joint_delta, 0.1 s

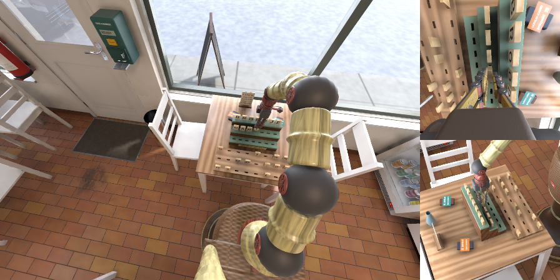R joints 1 36 25 74 0 45 -91, 699 -6 919, -2 0 -100, 100 0 -2, 11. Torso joints 282. Base. Camera 49 203 1757, 50 9 -86, 18 -98 0

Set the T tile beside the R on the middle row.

R499501502500500494501489 B500500500
